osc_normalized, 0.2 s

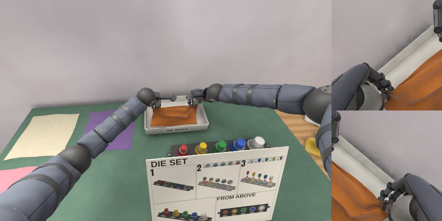R 679 -145 87, 5 8 -100, 97 23 7, 0, tips 17 48 120, 28 55 124, 5 55 124, -12 51 121, -27 53 109. L 662 42 86, 6 -6 -100, -100 5 -7, 0, tips 14 -49 120, 23 -57 126, 5 -59 127, -12 -50 122, -28 -52 109. Base. Head 0 48. Camera 129 0 660, 67 0 -74, 0 -100 0

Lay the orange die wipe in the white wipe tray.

[0.069, 0.007, -0.059, -0.001, -0.019, 0.001, 1.00, 0.000, 0.000, 0.000, 0.000, 0.000, 0.000, 0.000, 0.000, 0.000, 0.000, 0.000, 0.000, 0.000, 0.000, 0.000, 0.063, 0.006, -0.060, 0.001, -0.023, 0.000, 1.00, 0.000, 0.000, 0.000, 0.000, 0.000, 0.000, 0.000, 0.000, 0.000, 0.000, 0.000, 0.000, 0.000, 0.000, 0.000, 0.000, 0.000, 0.000, 0.000, 0.000]
